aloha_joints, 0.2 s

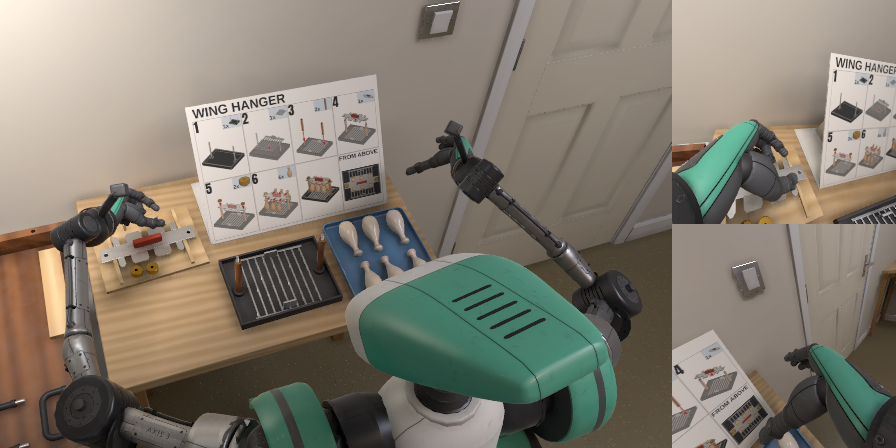R joints 48 55 -25 121 28 -84 112, 595 -272 208, 65 40 -65, 51 -86 -1, 96, tips 15 -12 123, 21 106 124, 4 106 125, -13 107 122, -28 104 102. L joints 73 53 -54 66 106 -51 16, 676 280 122, 4 -72 -69, -100 -6 0, 16, tips 15 -25 124, 15 -68 126, 6 -44 74, -10 -40 66, -21 -39 60. Torso joints 228. Base. Camera -262 342 1166, 59 -29 -76, -36 -93 8
[1.269, 0.921, -0.947, 1.154, 1.845, -0.897, 0.280, 0.16, 0.015, -0.025, 0.124, 0.015, -0.068, 0.126, 0.006, -0.044, 0.074, -0.010, -0.040, 0.066, -0.021, -0.039, 0.060, 0.843, 0.961, -0.435, 2.107, 0.484, -1.459, 1.959, 1.00, 0.015, -0.012, 0.123, 0.021, 0.106, 0.124, 0.004, 0.106, 0.125, -0.013, 0.107, 0.122, -0.028, 0.104, 0.102, 0.228, 0.000, 0.000, 0.000]

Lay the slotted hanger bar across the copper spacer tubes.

[1.257, 0.844, -0.918, 0.957, 1.875, -0.929, 0.106, 0.17, 0.015, -0.025, 0.125, 0.015, -0.069, 0.126, 0.006, -0.044, 0.074, -0.010, -0.040, 0.065, -0.021, -0.039, 0.059, 0.843, 0.961, -0.435, 2.107, 0.484, -1.458, 1.959, 1.00, 0.015, -0.012, 0.123, 0.021, 0.106, 0.124, 0.004, 0.106, 0.125, -0.013, 0.107, 0.122, -0.028, 0.104, 0.102, 0.228, 0.000, 0.000, 0.000]
